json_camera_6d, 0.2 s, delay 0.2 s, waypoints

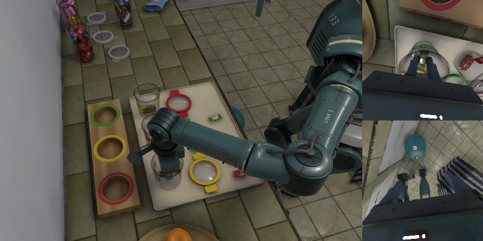R 322 -447 1123, 0 64 77, 48 -68 56, 110. L -37 143 809, 1 64 77, -24 -74 63, 22. Base. Camera 772, 0 -64 -77
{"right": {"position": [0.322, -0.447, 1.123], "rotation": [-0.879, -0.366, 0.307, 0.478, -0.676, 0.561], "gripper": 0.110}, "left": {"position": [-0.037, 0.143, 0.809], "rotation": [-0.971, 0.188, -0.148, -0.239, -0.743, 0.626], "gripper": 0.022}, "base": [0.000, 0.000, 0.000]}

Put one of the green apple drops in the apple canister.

{"right": {"position": [0.322, -0.447, 1.123], "rotation": [-0.878, -0.366, 0.307, 0.478, -0.676, 0.561], "gripper": 0.110}, "left": {"position": [-0.037, 0.150, 0.817], "rotation": [-0.973, 0.184, -0.142, -0.232, -0.741, 0.630], "gripper": 0.014}, "base": [0.000, 0.000, 0.000]}
